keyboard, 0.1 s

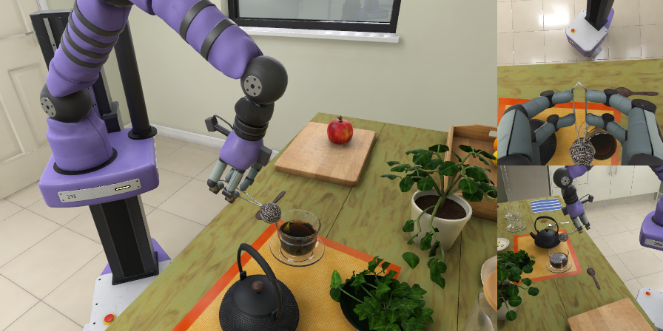R -52 399 580, -28 95 15, 50 1 86, 16, tips 18 -17 130, 18 15 130, -18 15 130, -18 -15 130. Camera 553, -2 51 86, 100 4 0

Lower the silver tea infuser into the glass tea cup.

> d16 r3 w4 i1 j2 x15
